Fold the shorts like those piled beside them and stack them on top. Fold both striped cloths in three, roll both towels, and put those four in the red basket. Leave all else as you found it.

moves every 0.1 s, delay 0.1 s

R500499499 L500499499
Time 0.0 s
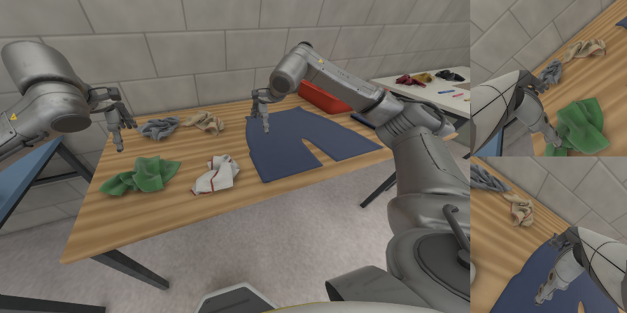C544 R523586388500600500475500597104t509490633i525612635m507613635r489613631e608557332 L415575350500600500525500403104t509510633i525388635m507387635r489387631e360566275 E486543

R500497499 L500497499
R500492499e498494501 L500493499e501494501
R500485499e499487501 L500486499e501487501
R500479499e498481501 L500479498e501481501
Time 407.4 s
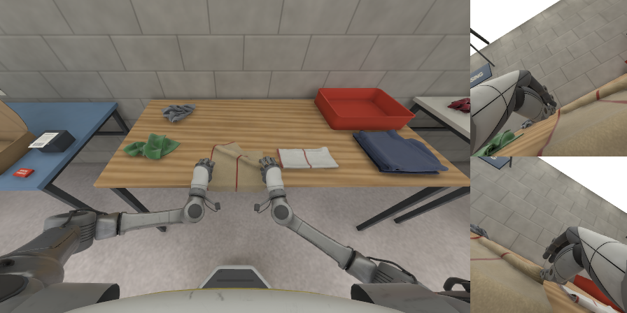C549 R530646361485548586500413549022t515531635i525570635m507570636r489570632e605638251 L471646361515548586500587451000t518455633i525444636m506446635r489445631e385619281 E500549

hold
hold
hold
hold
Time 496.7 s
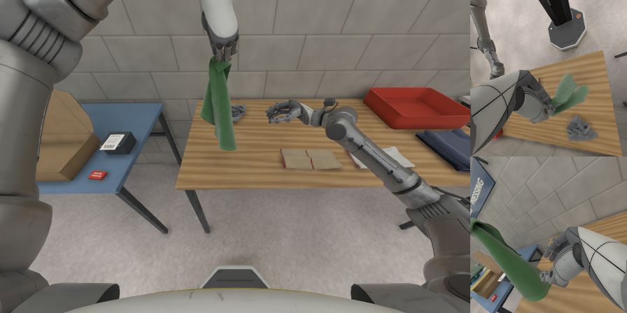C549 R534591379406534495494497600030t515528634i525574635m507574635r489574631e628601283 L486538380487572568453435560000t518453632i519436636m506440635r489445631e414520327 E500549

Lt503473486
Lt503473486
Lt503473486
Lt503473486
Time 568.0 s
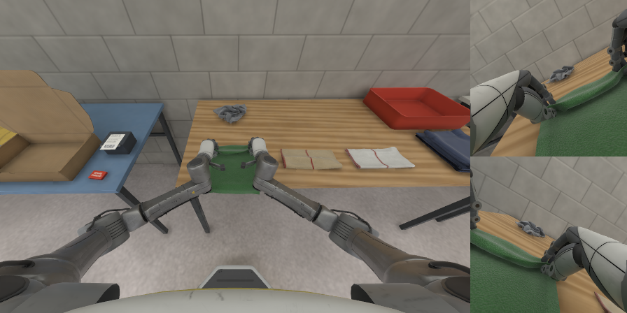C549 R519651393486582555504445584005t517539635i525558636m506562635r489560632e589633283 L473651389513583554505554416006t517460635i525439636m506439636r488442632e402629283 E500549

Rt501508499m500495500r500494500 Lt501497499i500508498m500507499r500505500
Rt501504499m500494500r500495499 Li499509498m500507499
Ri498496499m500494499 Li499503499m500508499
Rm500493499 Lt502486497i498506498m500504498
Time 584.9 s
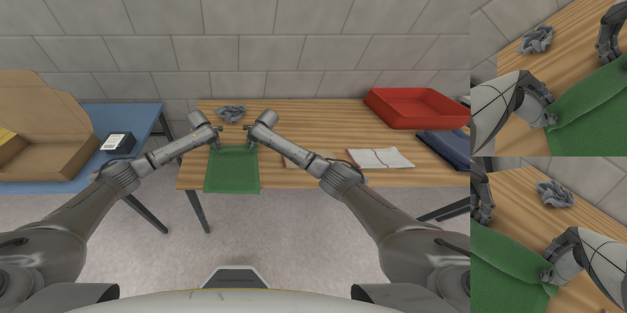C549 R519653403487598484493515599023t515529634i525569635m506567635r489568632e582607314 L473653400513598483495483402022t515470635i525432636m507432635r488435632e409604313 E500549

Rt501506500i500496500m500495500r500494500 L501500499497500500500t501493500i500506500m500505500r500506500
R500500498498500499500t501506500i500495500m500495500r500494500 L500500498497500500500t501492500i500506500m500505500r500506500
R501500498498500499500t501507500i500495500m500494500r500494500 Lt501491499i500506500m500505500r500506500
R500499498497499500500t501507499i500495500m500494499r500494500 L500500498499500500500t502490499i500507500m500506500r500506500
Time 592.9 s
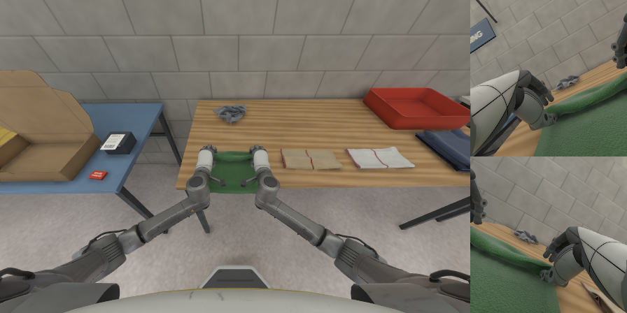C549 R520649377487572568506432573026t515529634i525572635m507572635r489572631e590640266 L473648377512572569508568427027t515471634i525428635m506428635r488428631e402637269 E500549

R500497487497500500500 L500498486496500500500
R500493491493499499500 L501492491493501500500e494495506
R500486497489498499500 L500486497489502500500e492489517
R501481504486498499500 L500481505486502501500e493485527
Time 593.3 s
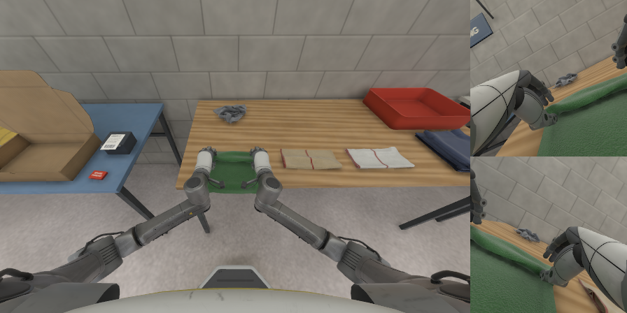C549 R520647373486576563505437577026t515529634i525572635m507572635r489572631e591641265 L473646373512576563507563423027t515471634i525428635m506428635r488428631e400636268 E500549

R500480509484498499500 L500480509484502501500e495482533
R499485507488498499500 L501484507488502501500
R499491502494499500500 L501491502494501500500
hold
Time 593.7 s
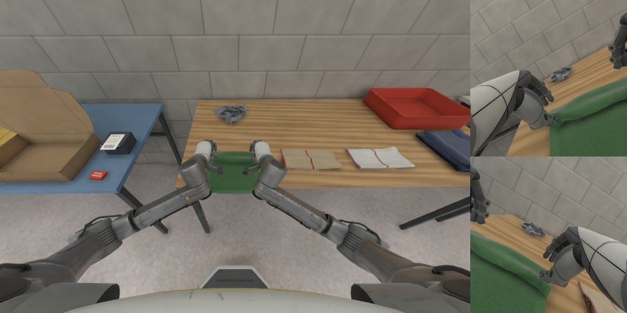C549 R520641375486587548502452588026t515529634i525572635m507572635r489572631e593635275 L473641375514587548504547412027t515471634i525428635m506428635r488428631e398630278 E500549

hold
R496500501496500499500t500499500i500502500m500502500r500502500 L504500502496500500500t500501500i500499500m500499500r500498500
R492500504492499499500t499495500i500505500m500505500r500506500 L508501505492501501500t499504500i500495500m500495500r500495500
R493500505491499500500t499492500i500508500m500508500r500509500 L507500507491501501500t499508500i500492500m500492500r500492500
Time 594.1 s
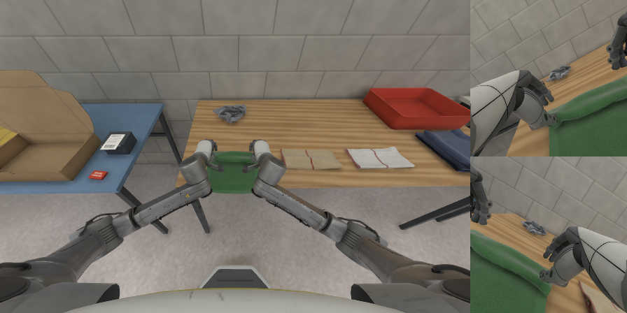C549 R519641376486589544502456590028t515529634i525573635m507573635r489573631e593634278 L474641376514589544504544410028t515471634i525428635m506428635r488427631e398629280 E500549

R497500504491499500500t498490500i500510500m500510500r500510500 L503500506491501500500t498510500i500490500m500490500r500490500
R499500502491499500500t498489500i500511500m500511500r500511500e501490516 L501500505491501500500t498511500i500489500m500489500r500489500
R500499502491498499500t498489500i500511500m500511500r500511500 L500500504491502500500t498511500i500489500m500489500r501489500
R501500503491498499500t498489500i500511500m500511500r500511500 L500500505492501500500t498511500i500489500m500489500r501489500
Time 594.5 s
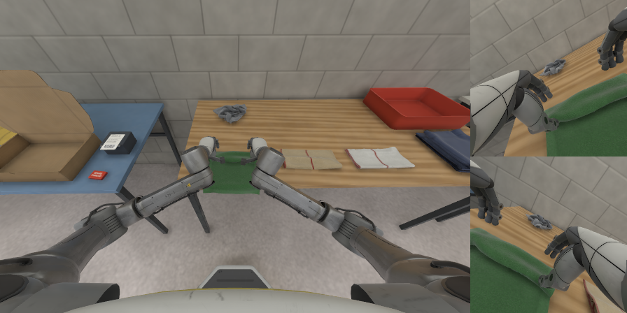C549 R517642377485594532501468595052t513517634i525585635m507585635r489586631e591631284 L476642378514594532502532405052t513483634i525415635m507415635r488415631e400626286 E500549

R501501504491499500500t498489500i500511500m500511500r500511500 L500501506492501500500t498511499i500489500m500489500r500489500
R500501504492499500500t498489500i500511500m500511500r500511500 L500502506491501501500t499509499i500491500m500491500r500491500
R500502504492499499500t499491500i500509500m500509500r500509500 L500502505491502501500t499506500m500494500r500494500
R500502504491499499500 L500502505491501500500
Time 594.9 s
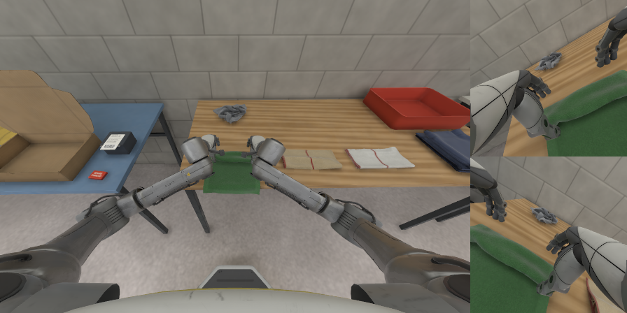C549 R518643378485597520498480598080t511503634i525599635m507599635r488600632e591628289 L475643380514597519500519402077t511495633i525402635m507402635r489402632e400623292 E500549

R500503503491499500500 L500502505491501500500e502488515
R500502503491499500500 L500503505491501500500
R501503503491499499500 L500504505491501501500
R500503503491498499500 L500503505492501500500
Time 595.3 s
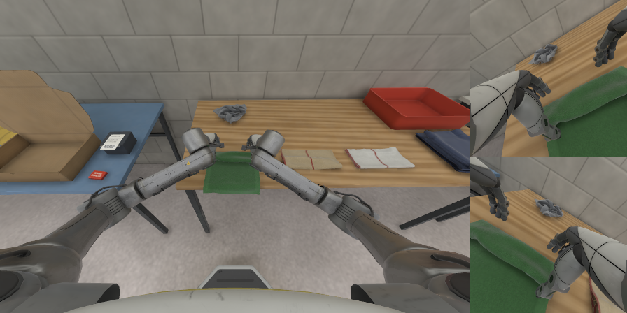C549 R518645379486599506497493600087t510499634i525603635m507603635r488604632e590625294 L475645382514599506499506400081t511498634i525401635m507401635r489400632e401618297 E500549

R500504503492499500500 L500503505492502500500
R500505501495499500500 L500505503495501500500
R500507500 L500507500
R500508499 L500508498
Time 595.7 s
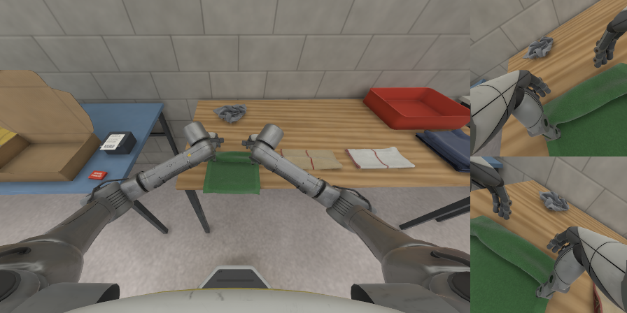C549 R518647380486599497495503600087t510499634i525603635m507603635r488604632e588622298 L475647383514599497497497400081t511497634i525401635m507401635r489400632e403615301 E500549

R500508498 L500508498
R500507499 L500508499
R500508499 L500508499
R500507499 L500506499
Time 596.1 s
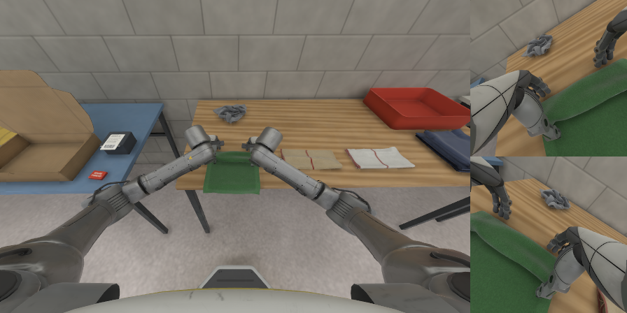C549 R518651380486599497495502600087t510499634i525603635m507603635r488604632e588623297 L475651383514599497497497400081t511497634i525401635m507401635r489400632e403617300 E500549

R500505499 L500505499
R500503499 L500503499
R500503499 L500503499
R500502499
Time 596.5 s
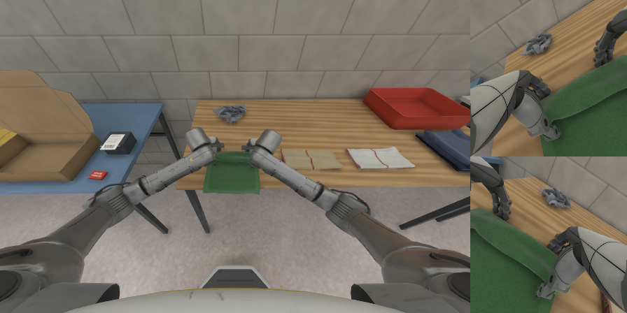C549 R518653380486599497495502600087t510499634i525603635m507603635r488604632e588624296 L475653383514599497497497400081t511497634i525401635m507401635r489400632e404618299 E500549

hold
L500499499
hold
Rt500501500i500498500m500498500r500499500 Li500502500m500502500r500501500
R500499500t501504500i500495500m500495500r500496500 L500499501t501496500i500506500m500505500r500504500
R500499502t501507500i500492500m500491500r500492500 L500499502499500500500t501493500i500509500m500509500r500508500
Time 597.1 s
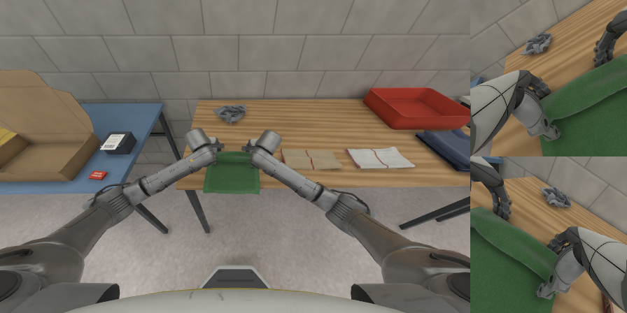C549 R518654380486599497495502600086t510500634i525602635m507602635r488603632e588624296 L475654383514599497497497400080t511497634i525402635m507402635r489400632e404618299 E500549

R500499503t502510500i500490500m500490500r500490500 L500499503t502490500i500510500m500510500r500510500
R501499503499500500500t502510500i500489500m500489500r500489500 L500499503t502490500i500511500m500511500r500511500
R500499502t502510500i500489500m500489500r500489500 L500499503t502490500i500505500m500505500r500505500
R500499502t502510500i500495500m500495500r500495500 L500499502t501497500i500505500m500505500r500505500
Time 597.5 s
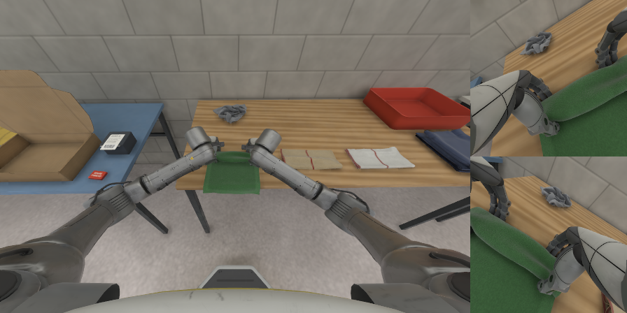C549 R518654381486599496495503600062t512511634i525589635m507589635r488591632e587624296 L475654385514599496497496400056t513486634i525415635m507414635r489413632e404618300 E500549

R500499502t501503500i500495500m500495500r500495500 L500499502t500497500i500502500r500504500
R500498503t500503500r500496500 L500499502t500496500i500503500m500502500r500505500
R500499503t500504500i500497500r500495500 L501499503499500500500t501482497i499510499m500505499r500506500
R500499503t501518497i499490499m500495499r500494500 L501499503t502472493i499516497m500509498r500506500
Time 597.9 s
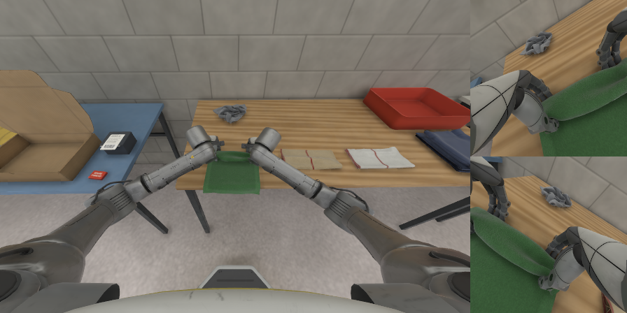C549 R517653383486599496495503600050t513517634i525583635m507583635r489584632e587623297 L475654386514599496497496400047t513481634i525418635m507417635r489418632e405617300 E500549

R500499502t502529493i499484497m499491498r500494500 L500499503t501481496i499512498r500506500
R500498502t501520496i499488498r500494500 L500499502t499495499i500505499r500507500
R500499502499500500500t499505499r500493500 L500498501t498504502i501500501m500503501r500507500
R500499503t498495503i500499501m500497501r500493500 L500499501t498506502r500506500
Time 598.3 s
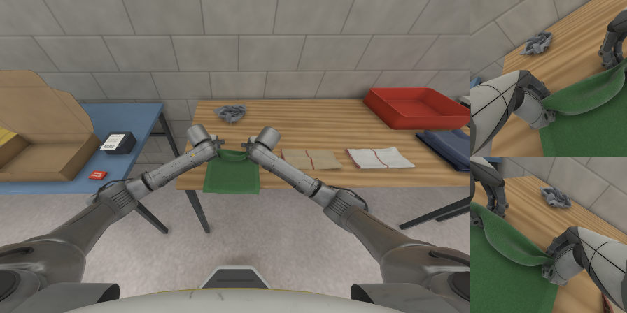C549 R517653384486599496495503600016t517540630i524570634m506575634r489577632e586623298 L475654387514599495497495400018t517462631i524431633m507426633r489426632e406617301 E500549

R500499503t498494502i501500501r500494500e500495505 Lt498506502i500499501r500504500
R500499502t498495502r500496500 Lr500503500
Rt499497501m500498500r500496500 Lt499503501
Rt499497501 Lt499502501r500502500
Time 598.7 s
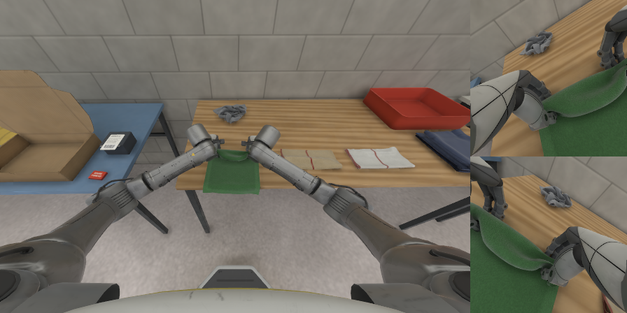C549 R517654385486599495495505600022t516533633i525570635m506572635r489570632e586621300 L475654388514599495497495400024t516468633i524430635m506427635r489431632e406616302 E500549

Rr500497500 Lt499502501
Li501499501
Rt500499501
Ri500501501 Lm500501500r500501500
Rt500499500m501500501 Li500501500m500501501
Ri500500501m501499501r500499500
Ri500498500r500498500 Lm500501500r500501500
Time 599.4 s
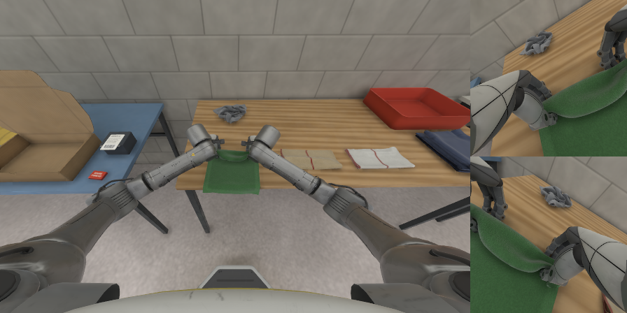C549 R517654385486599495495504600025t515530634i525571636m506571635r489566632e586621300 L475654388514599495497495400026t515471634i525429636m506428635r489434632e406616302 E500549

Rm500499500 Li500501500
R501499499t500499500i500501500m500501500r500501500 L500498499t500501500i500499500m500499500r500499500
R501498498t499493500i500508500m500508500r500511500 L500498498t499507501i500492501m500492501r499490501
R501498497t498485500i500517500m500516500r500517500 L499497498t498515500i500484500m500484500r500479500
Rt497484500i500518500m500516500r500521500 L499498497t497516500i500482500m500484500r500483500
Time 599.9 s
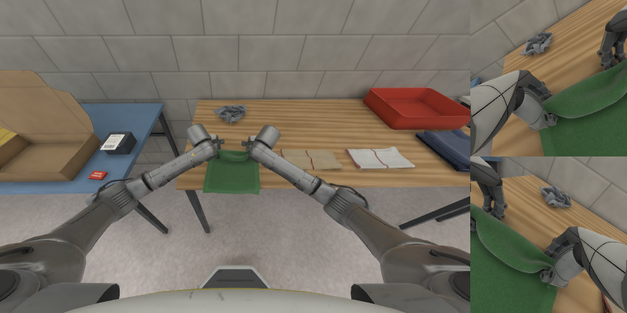C549 R518653385486599495495504600033t514526634i525575636m507575635r489571632e586621299 L475653387514599495497495400034t514475635i525425636m506424636r489428632e406616301 E500549

R501498498t498488500m500512500r500515499 L500498497m500488499r500489499
R500498497r500509499 Lm500495500r500492499
L500498497m500498500
R500499497r500502500
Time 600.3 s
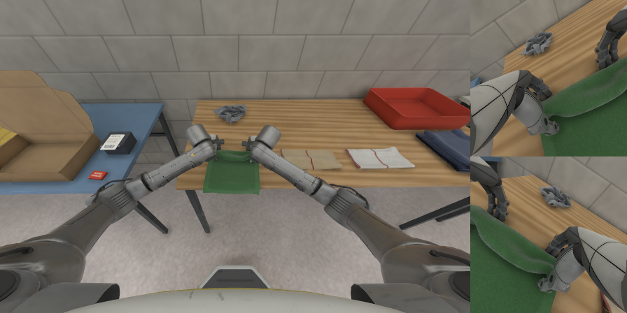C549 R518653384487599495495504600062t512511634i525590636m507590635r489590631e587622299 L475653387514599495497495400063t512488634i525410636m507410635r489411631e405617301 E500549

R500498497 L500498497r500499500
R500498497
L500499497
R500499497 L500499497
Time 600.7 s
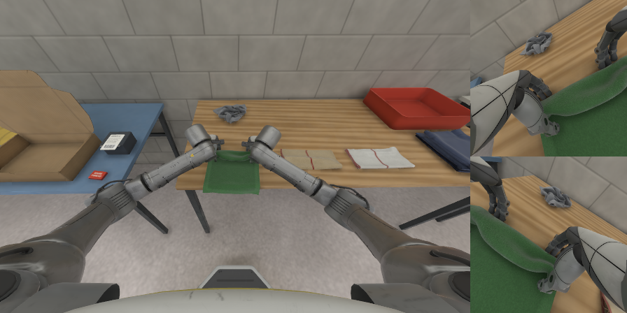C549 R518653384486599495495504600063t512511634i525590636m507590635r489591631e587622299 L475653386514599495497495400063t512489634i525410636m507410635r489409631e405617301 E500549

R500497497 L500496497499501500500
R500492497499500500500 L500492498
R500489498498500500500 L500488498499500500500
R500487499 L500487498499500500500e498492508
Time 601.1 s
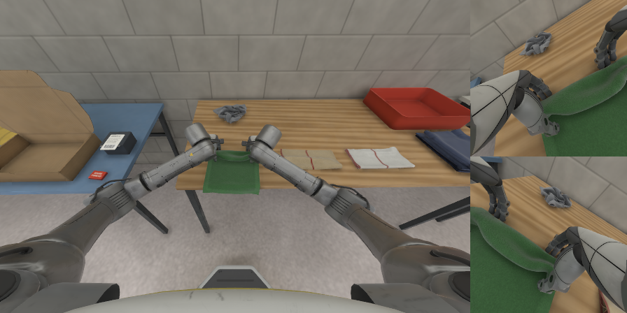C549 R518651383486599494495505600063t512511634i525590636m507590635r489591631e587622299 L475651385514599494496494400063t512489634i525410636m507410635r489409631e404616301 E500549

R500487499498499500500 L500487498498500500500
R500487498 L500488498
R500489498499500500500 L501490499499500500500
L500494499
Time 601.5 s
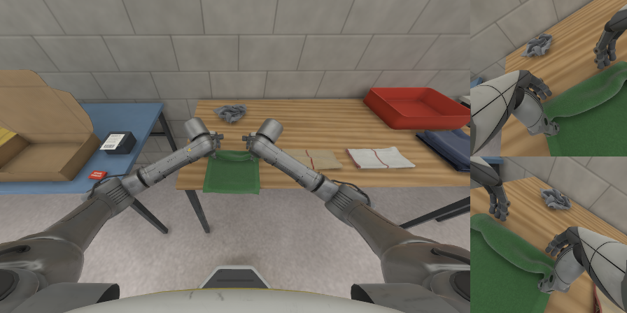C549 R518646383487599492494508600063t512511634i525590636m507590635r489591631e587619301 L475646385514599492497492400063t512489634i525410636m507410635r489409631e403613303 E500549

L500497499
hold
hold
R503500502498500500500t501504500i500497500m500497500r500497500 L498500502498501500500t500498500i500502500m500503500r500503500
R505500505497499500500t501507500i500494500m500493500r500493500 L496500504496501500500t501494500i500506500m500507500r500507500
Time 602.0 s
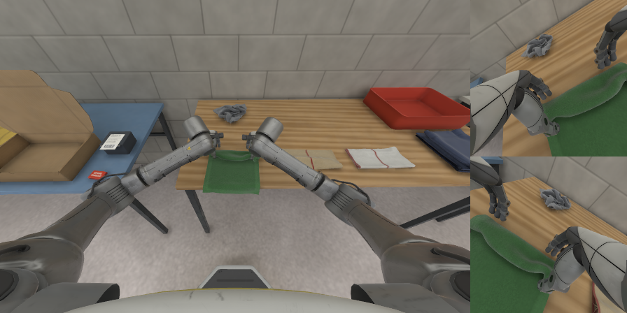C549 R518645383486599491495508600063t512511634i525590636m507590635r489591631e587619302 L475645385514599492497492400063t512489634i525410636m507410635r489409631e403613304 E500549

R504500507496499500500t502510500i500491500m500490500r500490500 L496500506496500500500t501491500i500509500m500510500r500510500
R502500507496499500500t502511500i500490500m500489500r500489500 L499500506496500500500t502489500i500511500m500511500r500511500
R500500506496500500500t502510500m500495500r500490500 L500500506496501501500t502490500i500511500m500510500r500510500
R500499506496500500500t500502500i500494500m500495500r500495500 L500500506496501501500t501497500i500506500m500505500r500505500
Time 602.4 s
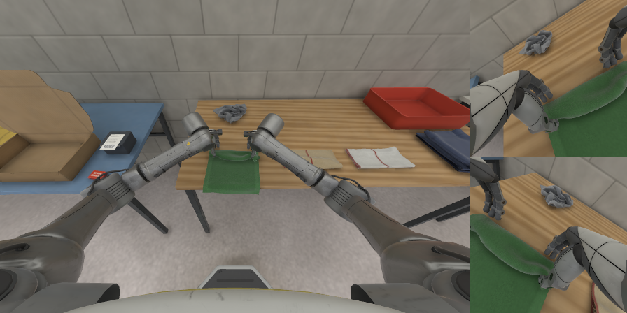C549 R519646385487598486493513599044t514521634i525581636m507580636r489581631e587617304 L474646387514598486496486401045t513480634i525419636m507420635r489419631e404610306 E500549

R500500506496500499500t500502500i500495500m500496500r500497500 L500500506496501500500t501497500i500504500m500503500r500503500
R500500506496499499500i500498500m500499500 L500499506497500500500i500503500
R500500506497499500500t501512498i499493498m499497499 L500499505497500500500t501492498i499506498m500503499r500507500
R500500506497499500500t500501500i500499500m500499500 L500500505497500500500t500498500i500500499m500501500r500501500
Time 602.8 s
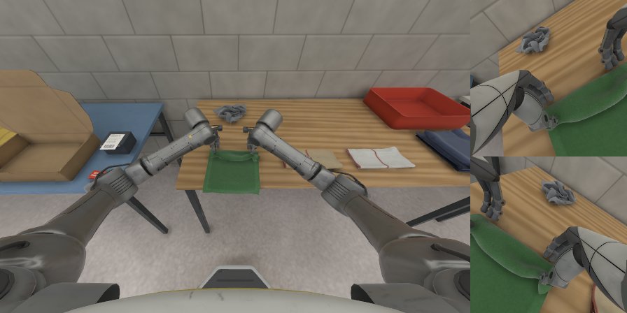C549 R519646388488597480493519598033t514525634i525574636m507575636r489575631e584614308 L474646390513597480495480402033t514475634i525426636m506425635r489425631e407608309 E500549

R500504503498500500500t500503500i500498500m500498500 L500504503498501500500i500498500
R500507501t499496501i500503501m500501500 L500508501
R500510499 L500511499
R500510499 L500510499
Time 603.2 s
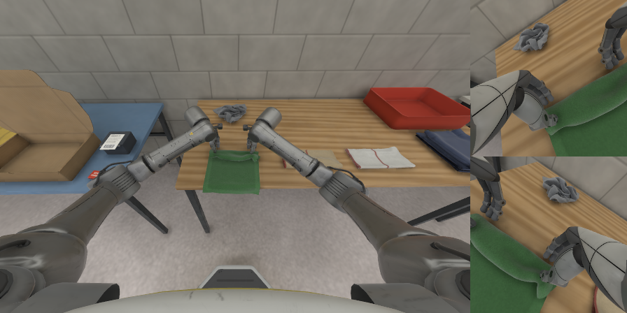C549 R519648389487596477493523597028t515529634i525572635m507573635r489575631e583613309 L474648391513596477494477403030t515473634i525426635m506426635r489426631e408607310 E500549

R500508499 L500507499
R500505499m500499500 L500505499
R500504499 L500504499
R500503498 L500503499
